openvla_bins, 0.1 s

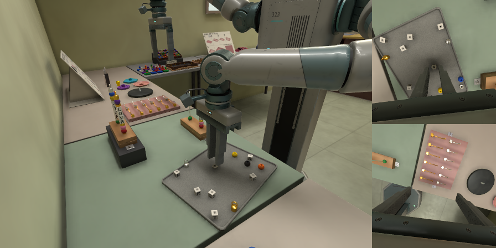R -112 -328 923, 4 88 47, -62 -35 70, 128. L 86 97 558, 4 88 48, -50 -39 77, 26. Base. Camera 400, -4 -88 -47

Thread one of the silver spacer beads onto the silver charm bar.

128 128 128 128 128 128 255 128 132 130 128 128 128 52 128 128 128
